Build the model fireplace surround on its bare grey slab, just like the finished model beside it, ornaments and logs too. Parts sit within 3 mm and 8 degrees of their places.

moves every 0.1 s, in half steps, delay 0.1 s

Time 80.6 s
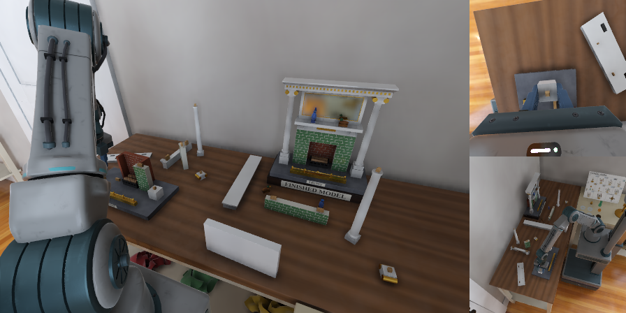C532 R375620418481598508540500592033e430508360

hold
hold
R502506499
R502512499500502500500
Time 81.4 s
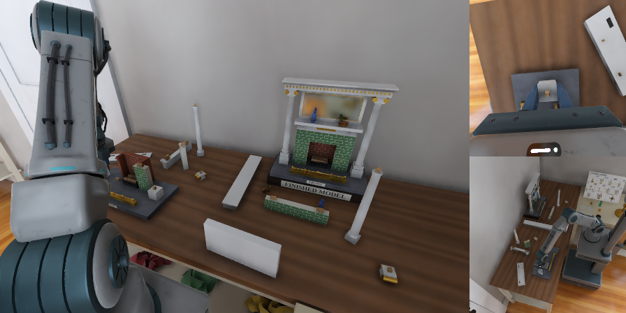C532 R375624418481598508540500592033e429510361

R500510500
R500512500
R500512500
R500510500
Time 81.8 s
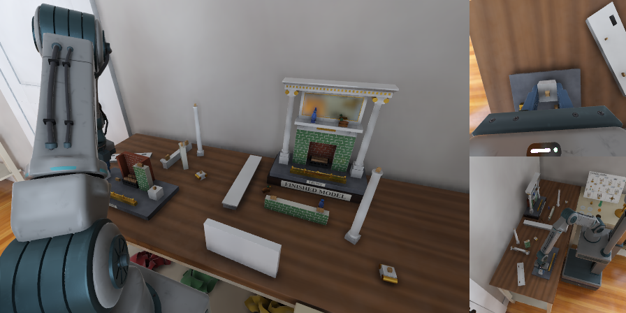C532 R375627418481598508540500592033e429511362

hold
hold
R500502500500500500510
R500502500500500500508
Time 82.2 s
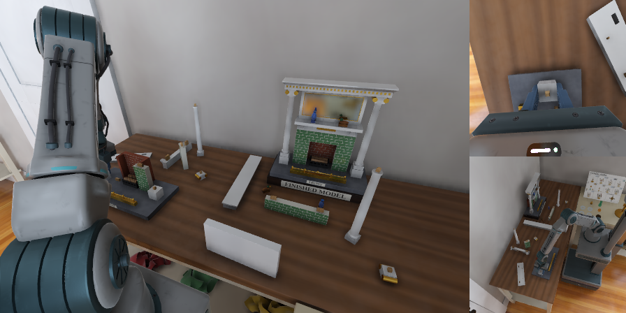C532 R375628418481598508540500592033e429512363

hold
hold
R500488500
R500470500
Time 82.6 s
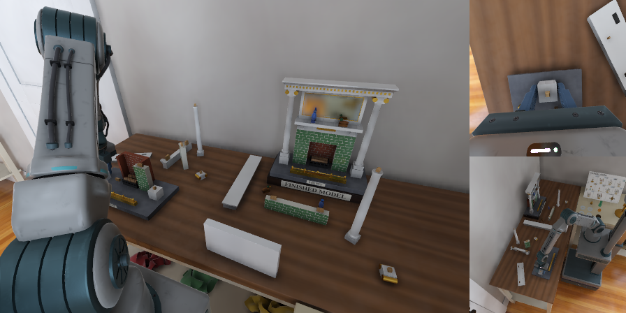C532 R375628418481598508540500592041e429512363

R503452501499502498500
R507440506499506498500
R522442521499512496500
R543456543499518496500
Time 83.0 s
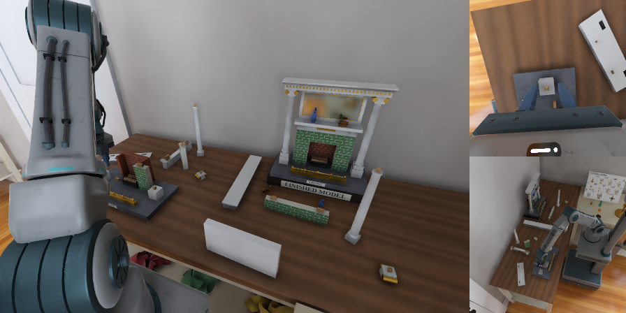C532 R376618419482598508542500591041e430508360

R560470564498526494500
R569478576495530493500
R576478577495532493497
R582478575495532493500
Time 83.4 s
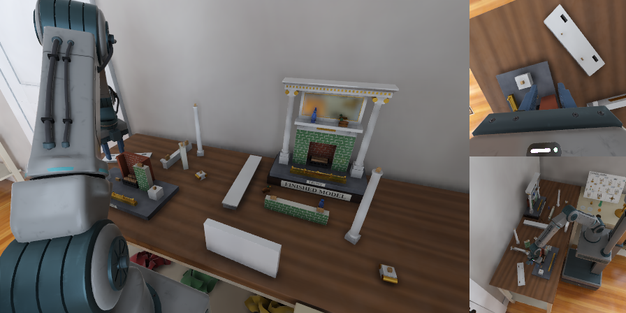C532 R388611432488599509558500581040e432508361

R588478564495532493500
R593478553495532493500
R601478537494532496500
R606476522494532496500
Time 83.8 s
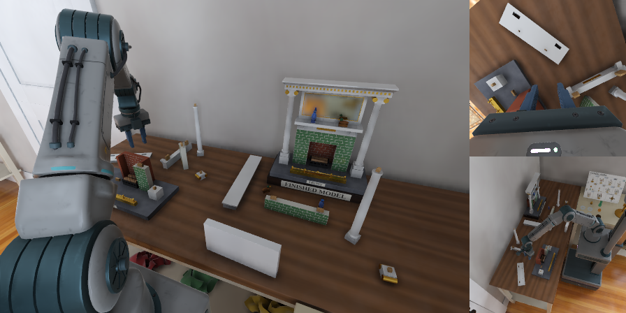C532 R406607445494600507575500566038e436512365

R609476508494530496497
R609476497493532494500
R607482492493530494500
R601490494494528496500
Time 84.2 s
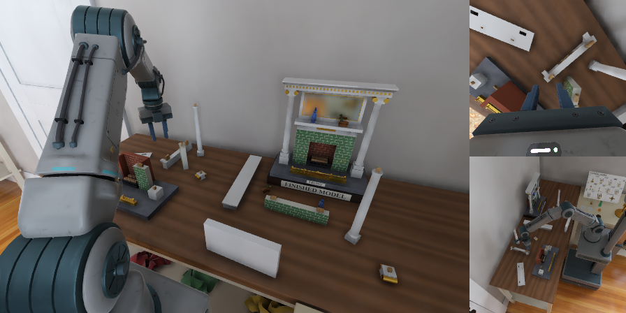C532 R428602446498600503588500547035e444511365

R586498500495524498500
R563506507496516500500
R537508507497506499500
R517506504
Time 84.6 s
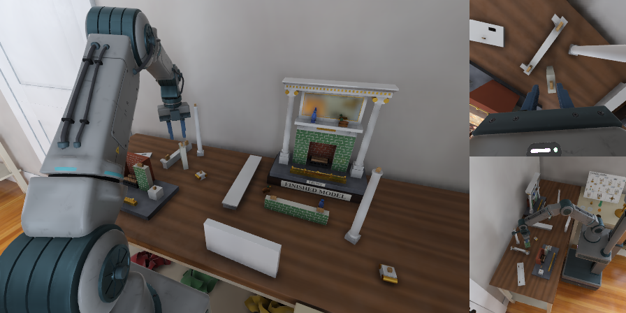C532 R444602447499600500594501534035e450511365

hold
hold
R498518501
R500538500
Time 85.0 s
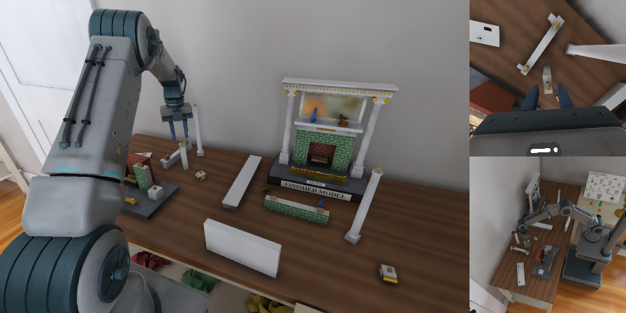C532 R445603447500600500594500534035e451512365

R500552500503500501500
R500554500
R499550498
R500544500
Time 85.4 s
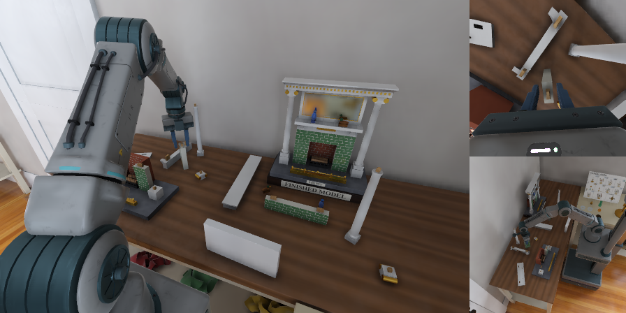C532 R445613447500600501594500534035e451515368

R500534500
R502526499
R500514500
R500506500
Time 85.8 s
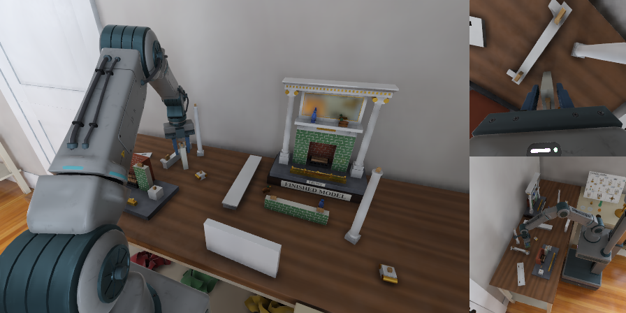C532 R445620447500600501594500534035e451518370

hold
R500500500500500500464
hold
hold
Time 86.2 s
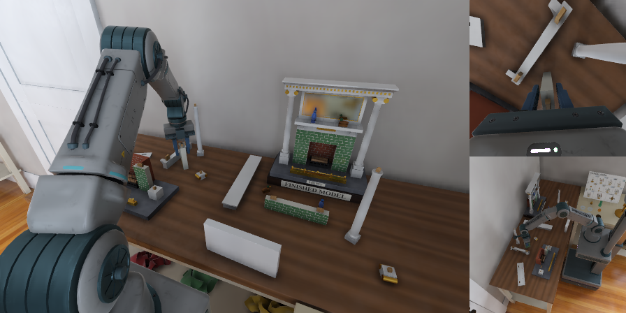C532 R445620447500600501594500534020e451518370

hold
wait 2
R501478497
R499454496497498499500
R483428490497490499500
